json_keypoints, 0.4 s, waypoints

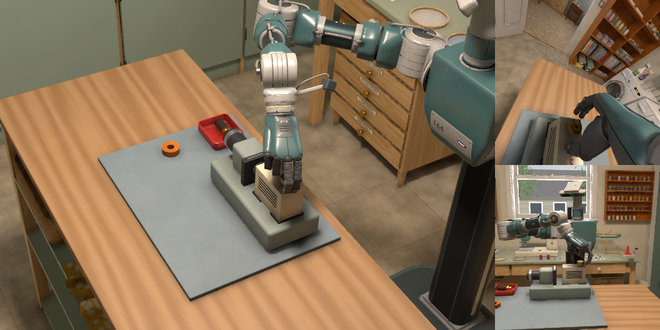R 503 -44 172, 0 -1 -100, 43 90 -1, 51, tips 15 14 125, 23 80 125, 7 80 125, -10 40 60, -21 39 55. Base. Camera 1270 984 1304, -41 -64 -65, -85 52 3
{"arm": {"points": [503.2, -43.4, 292.4, 487.8, -75.9, 172.6, 518.1, -12.2, 172.2], "thumb": [15.5, 14.2, 124.6], "index": [23.4, 79.7, 124.9], "middle": [6.6, 79.8, 125.1], "ring": [-9.9, 40.5, 60.1], "little": [-21.2, 39.3, 54.5]}, "base": [0.0, 0.0, 0.000]}

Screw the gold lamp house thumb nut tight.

{"arm": {"points": [503.8, -42.5, 291.9, 517.1, -76.3, 171.9, 489.5, -9.2, 171.9], "thumb": [15.5, 13.2, 124.5], "index": [23.7, 81.1, 125.0], "middle": [6.4, 81.2, 125.2], "ring": [-9.9, 40.6, 64.2], "little": [-21.3, 39.0, 59.0]}, "base": [0.0, 0.1, 0.000]}
